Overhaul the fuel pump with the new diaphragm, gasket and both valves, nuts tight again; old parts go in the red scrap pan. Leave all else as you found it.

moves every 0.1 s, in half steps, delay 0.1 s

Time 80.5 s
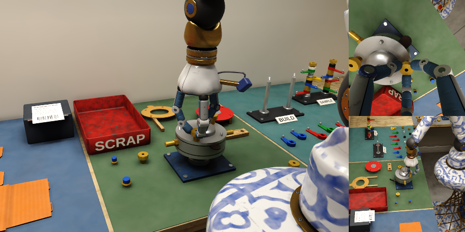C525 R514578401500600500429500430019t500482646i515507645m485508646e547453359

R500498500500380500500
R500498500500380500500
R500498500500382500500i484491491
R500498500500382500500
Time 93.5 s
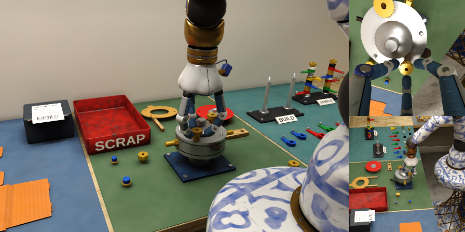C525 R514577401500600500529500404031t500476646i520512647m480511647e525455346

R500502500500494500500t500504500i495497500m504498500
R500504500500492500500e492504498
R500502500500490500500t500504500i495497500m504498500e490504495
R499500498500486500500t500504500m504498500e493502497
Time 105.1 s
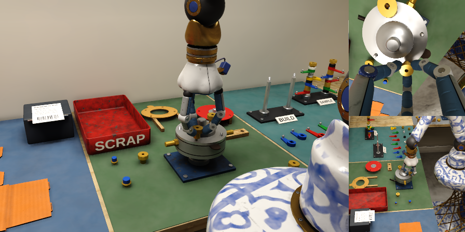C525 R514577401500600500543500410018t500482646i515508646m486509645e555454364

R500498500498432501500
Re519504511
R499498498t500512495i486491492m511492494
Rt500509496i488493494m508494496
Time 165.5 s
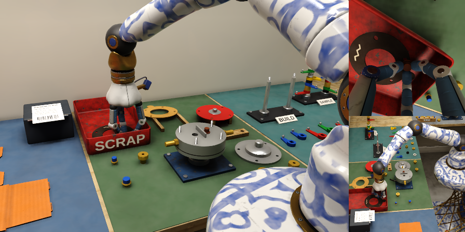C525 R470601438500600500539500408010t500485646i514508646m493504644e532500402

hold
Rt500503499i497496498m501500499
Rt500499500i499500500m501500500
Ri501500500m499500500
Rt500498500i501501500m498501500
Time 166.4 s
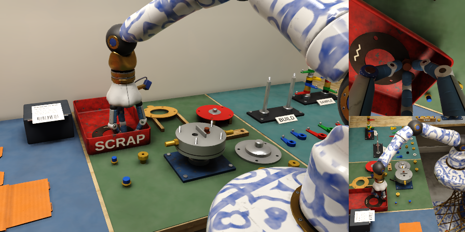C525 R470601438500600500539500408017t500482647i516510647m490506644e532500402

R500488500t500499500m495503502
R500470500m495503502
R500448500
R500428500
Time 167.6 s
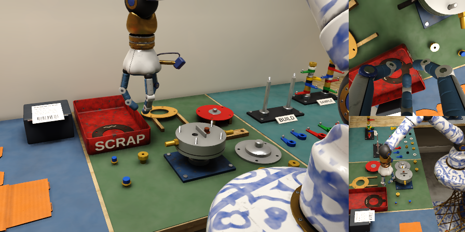C525 R485577432499600501428500431023t500481647i517510647m484509646e541473388

R565484472499614498500
R567486471499616498500
R567490471499616498500
R567492471499616498500
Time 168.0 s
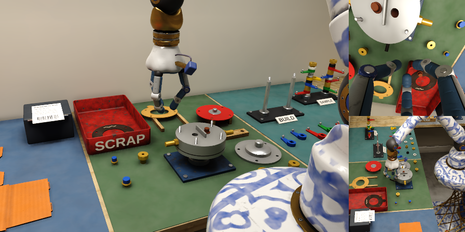C525 R500574426500600501401500510023t500481647i517510647m484509646e544462376

R565494472500616500500
R568496472500616500500
R565500472497614499500
R562506474497614499500
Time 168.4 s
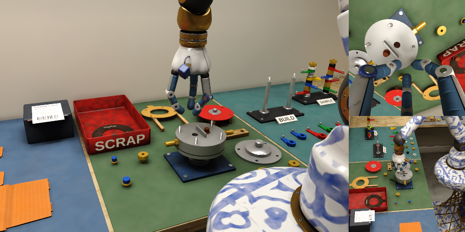C525 R513573420500600501435499576023t500481647i517510647m484509646e546457369

R552514478499608498500
R537522483500594500500
R522532490500566500500
R511542495499532498500
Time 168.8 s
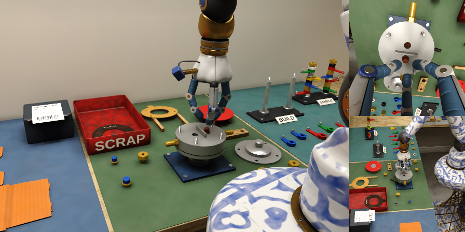C525 R523578416500600501508500600023t500481647i517510647m484509646e545455365

R502536499
hold
R500502500
hold
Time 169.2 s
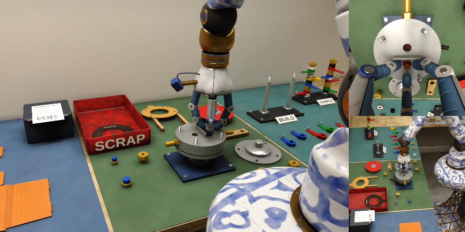C525 R523583416500600500512500599023t500481647i517510647m484509646e544457368

hold
Rt500505500i496497500m504498500
hold
Rt500505500i495497500m504498500
Rt500505500i495497500m504498500
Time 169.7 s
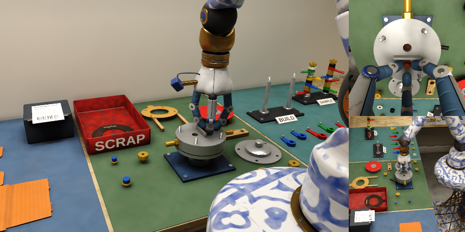C525 R523583416500600500512500599015t500485647i514508647m487508646e544457368

Rt500503500i497498500m504498500
Rt500501499i498499499m502499500
Rt500504498i494496497m503498498
Rt500508496i490494494m506496496
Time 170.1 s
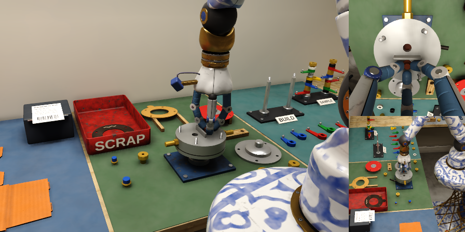C525 R523583416500600500512500599011t500486647i512508647m490506646e544457368

R500494500
R502484499i492493495m505497497
R500466500i493492496m503499499
R500446500i494491496
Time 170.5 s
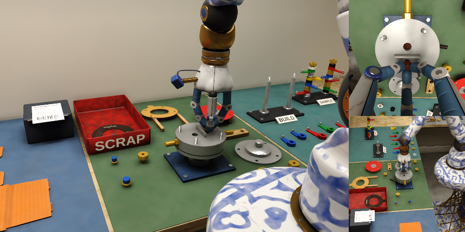C525 R523581416500600500512500599006t500488646i510509646m494503644e544457367

R478444507500504500500t500505498i496492497m500501500
R441458519500510500500m501500500
R404482532500518500500i495492496m501500499
R378504539500526500500t500506497i495491496m502499499
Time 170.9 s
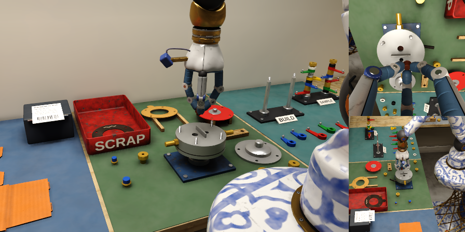C525 R512570419500600500519500598007t500487647i511508647m494504644e541456364

R364522541500534500500t500507497
R360534541501538502500i494491495m503499498
R363544542501538502500
R367550541501536502500i494490495m502499499
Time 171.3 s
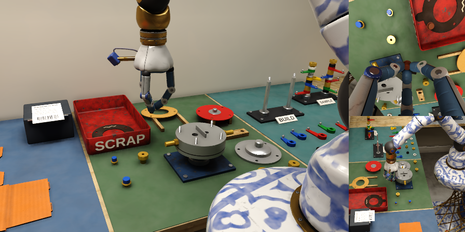C525 R486576427501600500541500591006t500487647i511508647m494503644e528465371

R381560537501530502500
R403568530504522502500
R437572520504514502500
R472572509
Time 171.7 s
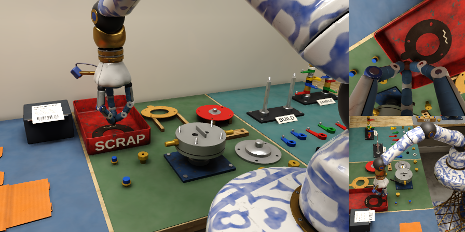C525 R462589434501600500559499581006t500487647i511507647m494503644e510485379

R495562503
R501544502
R500526500
hold
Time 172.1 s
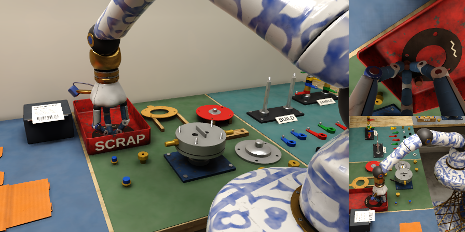C525 R460601435501600500560499580006t500487647i511507647m494503644e506495382

hold
hold
hold
Rt500506498i495493497m501500500
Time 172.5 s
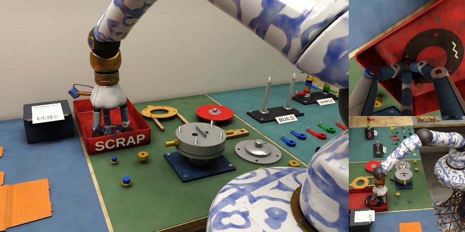C525 R460601435500600501560499580006t500487647i511507647m494503644e506495382

Rt500502499i499497499
Rt500499500i501500500m499500500
Ri501500500m499501500
Rt500498500i502501500m498501500
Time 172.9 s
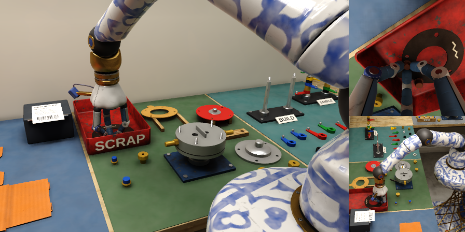C525 R460601435500600501560499580008t500486647i512508647m494504644e506495382

Rt500498500i502501500m497502500
Rt500494500i505502500m494503501
Rt500496500m493504502
Rm493504502
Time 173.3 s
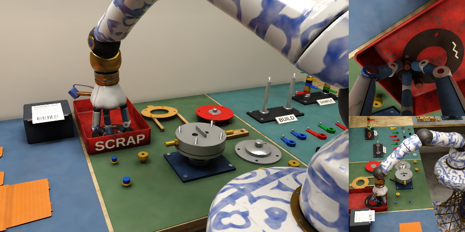C525 R460601435500600501560499580016t500482647i515510647m490506644e506495382

Ri501500500
Rm497502501
R501490502
R501478502
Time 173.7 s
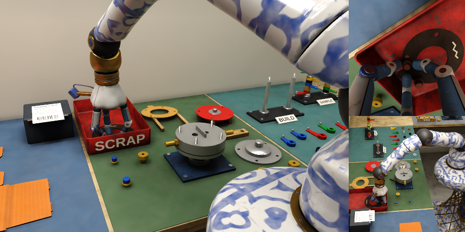C525 R460601435500600501560499580023t500480647i517510647m484509646e506494382

R502462499t500500499
R501452497
R500452500
R500464500
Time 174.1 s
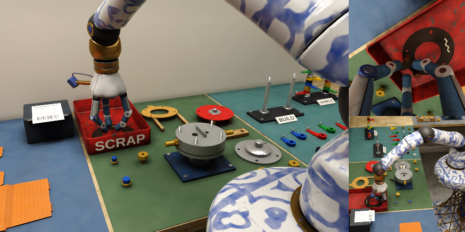C525 R460591435500600501560499580023t500481646i517510647m484509646e508489380

R500480500
hold
hold
hold
R500492500t500494500i505503499m494503500
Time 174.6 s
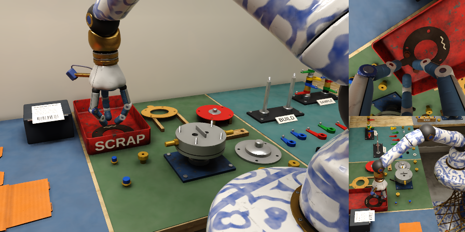C525 R460589435500600501560499580023t500481646i517510647m484509646e508488380

R504482499500496500500t500489500i510505499m489506500
R517466494500478500500t500484501i514508500m485508501
R536454486500454500500t500483500i516509500m484509500
R566448476498422501500t500482500i517510500m484510500e567430492
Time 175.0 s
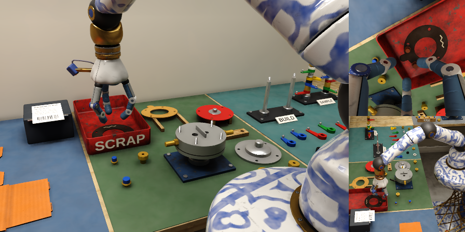C525 R464582433500600501545499589053t500465647i530517647m470517647e512482378

R591456467497400499500t500482500i517510500m484510500e584424490
R605466463499390498500t500482500i517510500m483510500e589426483
R607474459499388498500t500482500i516509500m483509500
R610482459499388498500t500482500i516509500m483509500
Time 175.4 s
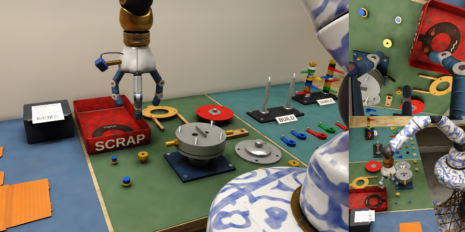C525 R482575427500600501478499598093t500445647i547527647m453527647e526469376

R612488460499388498500t500482500i516509500m484509500
R611498458499390498500
R607506459499394498500
R588520466496412498500
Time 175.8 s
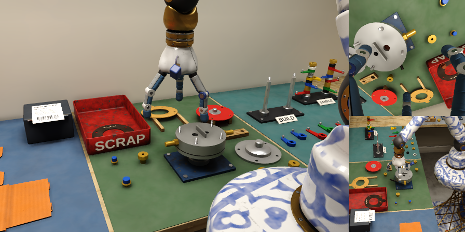C525 R509574417499600502409498541134t500424647i565537647m435537647e548456368

R567536475496436498500
R536550489499466498500
R511554495
R502546499
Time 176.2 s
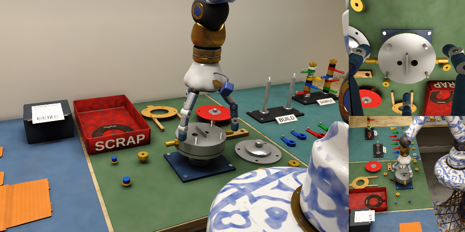C525 R518583413500600501401500511135t500424647i565538647m435537647e551458372

R500532500
R500516500
hold
hold
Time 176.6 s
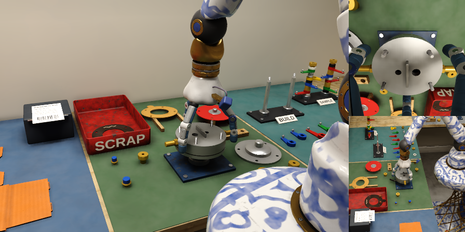C525 R518588413500600500401500512135t500424647i565538647m435537647e550460375

hold
Rt500506500i496498500m504498500
Rt500512500i491495500m509495500
Rt500511500i491495500m509495500
Rt500508499i491495499m509495499
Rt500499500i501500500m499501500
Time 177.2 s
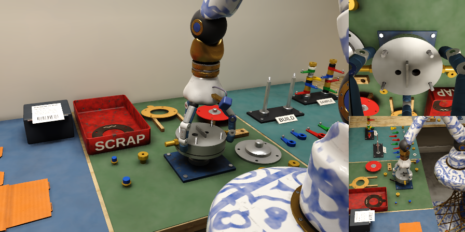C525 R518588413500600501401500512118t500434647i558534647m442533647e550460375

Rt500504502i487493502m513493502
Rt500517502i472484500m528484500
Rt500528500i460477495m540477495
R502490499
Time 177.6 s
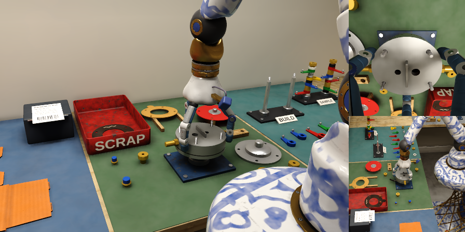C525 R518588413500600501401500512113t500435648i556532647m444532647e549460375

R502474499i462479495
R500448500m538479495
R500418500
R493406486
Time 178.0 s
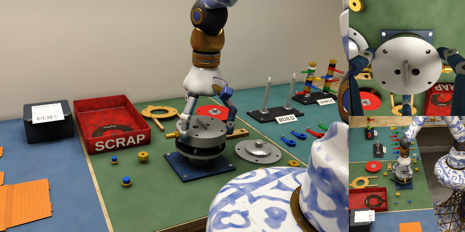C525 R518578414500600501401500512113t500435648i556531647m444532647e552456368

R478408462
R455426431
R437454403
R429492388
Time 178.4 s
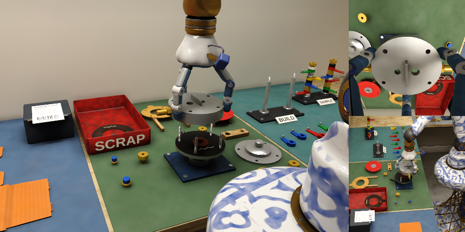C525 R511563403500600501401500512113t500435648i556531647m444531647e553450355

R432536392
R443578408
R457608435
R472620456
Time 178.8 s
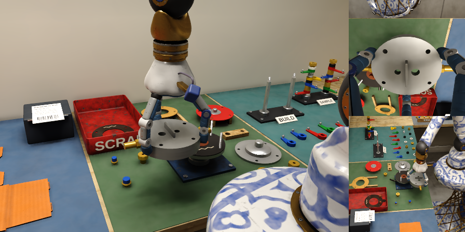C525 R497578380500600501401500512113t500435648i556531647m444532647e543452356

R484614475
R494598487
R501576494
R502546499m538478495
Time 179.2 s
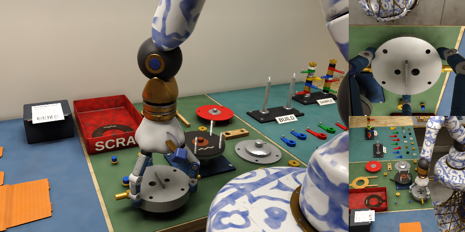C525 R495600377500600500401500512113t500435648i556531647m444532647e527463367

hold
hold
R502496499
hold
